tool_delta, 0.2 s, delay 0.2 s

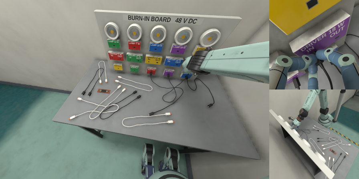R 340 367 456, 35 62 70, 36 60 -71, 3, tips 0 -2 140, 12 5 145, -11 4 145. Base. Head 10 54. Camera 1324, 0 80 60, 100 0 0

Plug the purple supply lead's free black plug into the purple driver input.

R499505494500500500511t500492502i505503500m495503500 B500500500
